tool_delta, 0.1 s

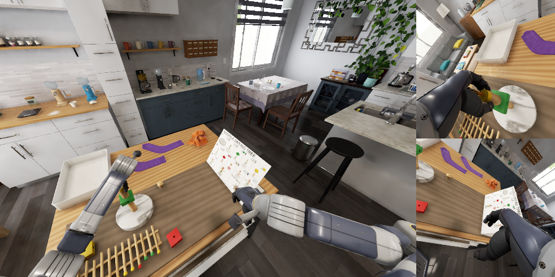R 122 514 243, 0 100 0, -26 0 97, 70, tips 15 5 125, 24 90 126, 6 89 125, -10 40 66, -22 39 60. L -412 593 378, 0 100 0, 98 0 -20, 25, tips 16 -27 125, 24 -67 125, 6 -67 126, -10 -40 66, -21 -40 59. Base. Head 0 37. Camera 1706, 0 61 79, 100 0 0

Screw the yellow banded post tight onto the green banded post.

R500500500500500500499t500501500i500500499m500500500r500500500l501500500 L500500501500500534485t500496499i500501500m500501499l500500500 B500500500
